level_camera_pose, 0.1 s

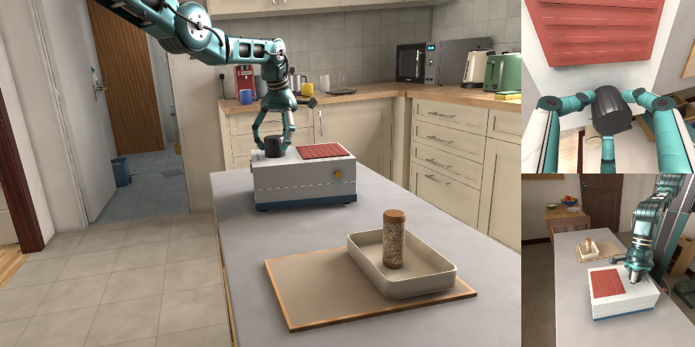R 25 225 979, -14 96 -24, -46 -28 -84, 49, tips 0 -30 151, 27 16 151, -32 19 153. Base. Camera 1178, -2 29 96, 100 8 0
R506556495486596476454472416049t500500500i500500500m500500500 B500500500

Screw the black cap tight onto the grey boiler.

R505556494485596475450471418036t500502499i496498499m505497499
